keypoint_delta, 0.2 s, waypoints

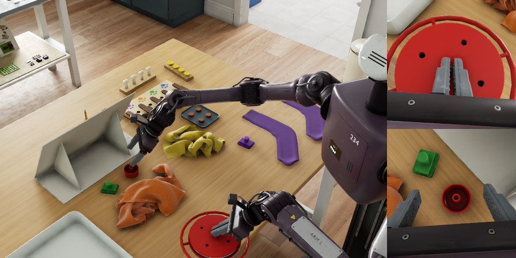R -236 1204 1289, -61 78 -13, -20 0 98, 85. L 65 1152 891, -70 70 13, 18 0 98, 4. Base. Camera 2112, 0 64 77, 100 0 0

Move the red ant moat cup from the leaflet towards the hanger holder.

R487520507502501500500501500 L501500500498499496500499504 B500500500
